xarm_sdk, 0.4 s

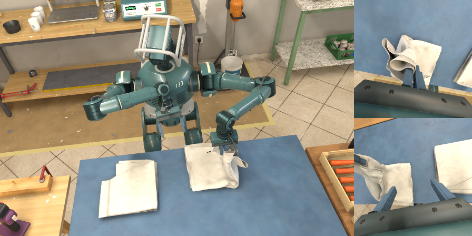R 340 5 254, 50 14 -85, 14 -99 -8, 89. L 453 218 214, 0 0 -100, 1 -100 0, 4. Base. Camera 1260 2 1289, -70 2 -72, 9 99 -6
right.set_servo_cartesian([339.8, 5.1, 254.4, -174.9, -30.9, 5.5])
right.set_gripper_position(688)
left.set_servo_cartesian([453.4, 217.7, 214.5, -179.8, 0.2, 0.6])
left.set_gripper_position(33)
base.move(0.0, 0.0, 0.0)

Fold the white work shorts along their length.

right.set_servo_cartesian([356.7, 28.8, 247.2, -167.4, -32.1, 12.8])
right.set_gripper_position(665)
left.set_servo_cartesian([453.4, 217.6, 214.8, -179.7, 0.2, 0.6])
left.set_gripper_position(0)
base.move(0.0, 0.1, 0.0)
